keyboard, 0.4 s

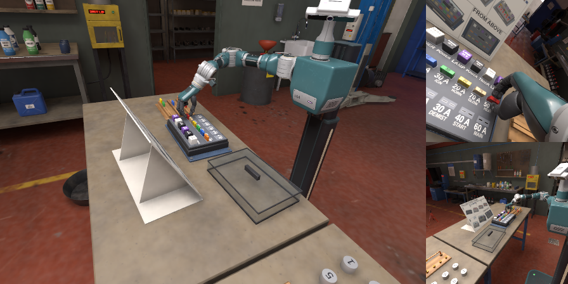R -101 479 1015, 0 100 -1, -89 0 -45, 15, tips 14 31 124, 22 60 124, 6 61 124, -10 42 57, -22 41 52. Base. Camera 545, 3 53 85, 100 -5 0

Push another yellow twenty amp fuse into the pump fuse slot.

> a36 r27 w48 z14 thumb 1 -1 1 index 1 4 1 middle 1 3 1 ring 1 -3 5 little 0 -1 4
